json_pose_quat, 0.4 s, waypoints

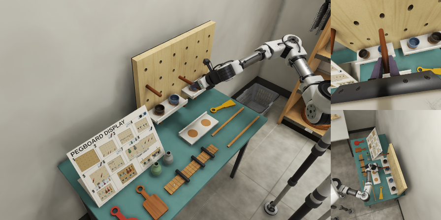R 805 -35 1038, 68 -20 -71, -29 -96 0, 17. Base. Camera 481 894 1801, 34 -63 -70, -88 -48 1
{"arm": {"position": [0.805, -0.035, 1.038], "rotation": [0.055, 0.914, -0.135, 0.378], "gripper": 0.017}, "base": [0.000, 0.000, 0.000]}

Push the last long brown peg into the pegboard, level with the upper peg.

{"arm": {"position": [0.834, -0.058, 1.042], "rotation": [0.056, 0.913, -0.135, 0.380], "gripper": 0.000}}
